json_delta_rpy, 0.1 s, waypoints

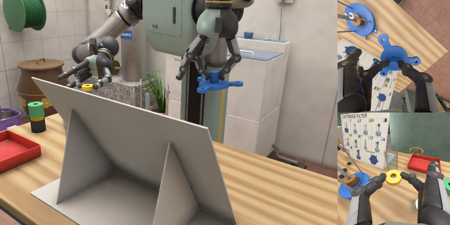R 523 99 163, 70 62 -35, 66 -75 1, 30, tips 0 -25 144, 23 84 143, 0 22 146, -23 84 143. L 397 492 259, -1 0 -100, -68 73 1, 15, tips 0 18 144, 23 -77 145, 0 -15 146, -23 -81 144. Camera 969 977 438, -62 -70 -35, -75 66 2

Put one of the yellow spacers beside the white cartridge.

{"right": {"position": {"x": 21.4, "y": -53.3, "z": -25.7}, "rotation": {"roll": 0.3, "pitch": -0.5, "yaw": -13.0}, "grip": 0.12, "thumb": {"thumb_x": 0.0, "thumb_y": 11.7, "thumb_z": -4.0}, "index": {"index_x": 0.0, "index_y": 4.8, "index_z": -3.6}, "middle": {"middle_x": 0.0, "middle_y": -17.6, "middle_z": -6.4}, "ring": {"ring_x": 0.0, "ring_y": 4.9, "ring_z": -3.6}}, "left": {"position": {"x": 0.7, "y": -0.1, "z": 0.5}, "rotation": {"roll": -0.1, "pitch": -0.5, "yaw": -0.3}, "grip": 0.01, "thumb": {"thumb_x": 0.0, "thumb_y": -18.1, "thumb_z": -8.0}, "index": {"index_x": 0.0, "index_y": -0.1, "index_z": -0.1}, "middle": {"middle_x": 0.0, "middle_y": 29.9, "middle_z": -15.9}, "ring": {"ring_x": 0.0, "ring_y": 0.1, "ring_z": 0.1}}}
